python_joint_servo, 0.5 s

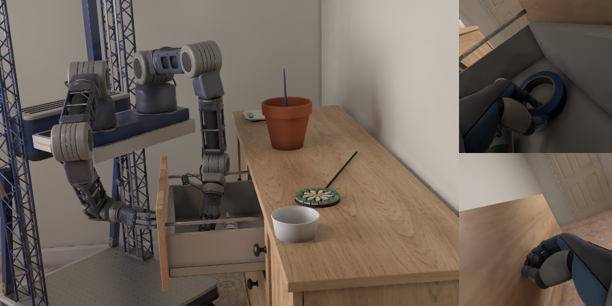R joints 46 101 2 123 -59 -110 44, 523 -179 663, 70 70 -14, 71 -70 9, 8, tips 13 28 103, 18 49 103, 3 49 104, -10 47 102. L joints -19 74 -4 109 137 46 -152, 608 -92 599, -17 -25 -95, -77 63 -3, 5, tips 13 -26 104, 14 -48 105, 6 -38 52, -9 -36 47. Torso joints 489. Camera 1846 -1335 1369, -64 71 -29, 75 66 -4
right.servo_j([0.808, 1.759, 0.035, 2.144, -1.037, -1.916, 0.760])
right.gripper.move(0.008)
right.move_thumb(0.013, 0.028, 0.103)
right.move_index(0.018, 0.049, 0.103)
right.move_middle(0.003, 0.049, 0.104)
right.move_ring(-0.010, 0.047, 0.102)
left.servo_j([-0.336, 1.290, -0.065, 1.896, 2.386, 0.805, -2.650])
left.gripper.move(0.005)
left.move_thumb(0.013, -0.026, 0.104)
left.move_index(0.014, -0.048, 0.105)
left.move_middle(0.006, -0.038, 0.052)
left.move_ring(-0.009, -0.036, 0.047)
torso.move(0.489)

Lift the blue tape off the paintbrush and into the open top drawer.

right.servo_j([0.818, 1.758, 0.021, 2.137, -1.039, -1.916, 0.774])
right.gripper.move(0.000)
right.move_thumb(0.018, 0.063, 0.083)
right.move_index(0.017, 0.031, 0.095)
right.move_middle(0.004, 0.039, 0.099)
left.servo_j([-0.335, 1.280, -0.065, 1.903, 2.383, 0.804, -2.647])
left.gripper.move(0.021)
left.move_thumb(0.012, -0.014, 0.104)
left.move_index(0.013, -0.062, 0.105)
left.move_middle(0.006, -0.037, 0.056)
left.move_ring(-0.009, -0.034, 0.051)
